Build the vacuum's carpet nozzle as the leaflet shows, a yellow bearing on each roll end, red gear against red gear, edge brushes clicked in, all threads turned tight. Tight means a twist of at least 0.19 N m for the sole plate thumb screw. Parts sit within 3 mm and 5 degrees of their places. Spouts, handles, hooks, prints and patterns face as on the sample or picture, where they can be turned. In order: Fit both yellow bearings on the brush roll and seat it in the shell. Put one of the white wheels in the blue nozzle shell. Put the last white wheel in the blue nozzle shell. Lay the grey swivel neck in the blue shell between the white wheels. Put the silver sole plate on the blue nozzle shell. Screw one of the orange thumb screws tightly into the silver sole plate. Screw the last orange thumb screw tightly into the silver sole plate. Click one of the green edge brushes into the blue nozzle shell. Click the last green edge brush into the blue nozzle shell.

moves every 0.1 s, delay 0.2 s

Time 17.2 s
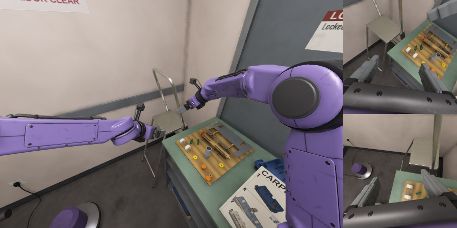C538 R512593386447574541561500579094e550520286 L476600347528567568592500462094e405527257 E487538

E390534
E419525
hold
hold
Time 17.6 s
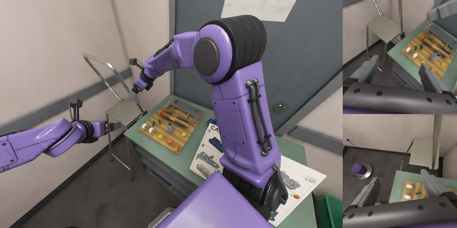C546 R440590376434574513519500598094e518517304 L425597325495567574600500507094e402524213 E461546

hold
hold
hold
hold
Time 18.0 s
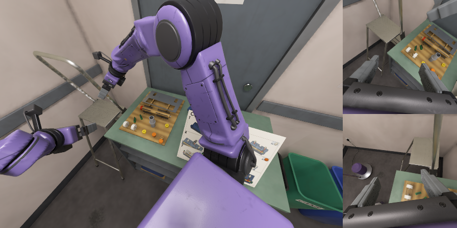C549 R417589365433574502503500600094e506516307 L410596313483567572597500523094e406523198 E451549

hold
B500500505
B500500518
B500500532
R498500498 L498500498 B500500537
B500500528
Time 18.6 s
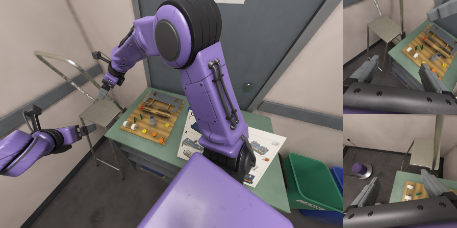C549 R417589365433574502502500600094e506516306 L410596312483567572597500523094e406523198 E451549

hold
R502500502 L502500502
L504500503
R503500503
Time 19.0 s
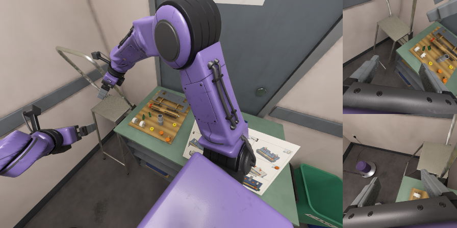C549 R417589365433574502502499600094e507516308 L410596312483567572597500523094e407523199 E451549

hold
hold
hold
hold
